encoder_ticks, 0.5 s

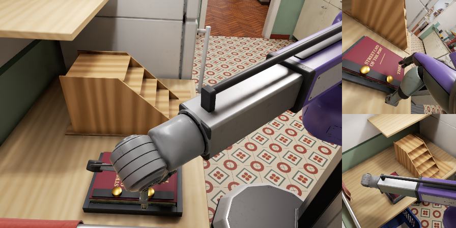R joints -57 83 200 -26 -110 134, 449 463 95, 0 0 -100, 17 -99 0, 93, tips 15 -7 122, 24 101 120, 6 100 123, -8 31 78, -18 32 70. Torso joints 699. Base. Camera 288 774 576, 29 -73 -62, -92 -40 4
1396,2993,200,1757,795,3577,93,15,-7,122,24,101,120,6,100,123,-8,31,78,-18,32,70,699,0,0,2048

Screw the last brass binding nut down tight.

1369,2985,141,1644,989,3267,56,15,13,122,24,85,123,6,79,123,-8,31,77,-18,33,70,699,0,0,2048
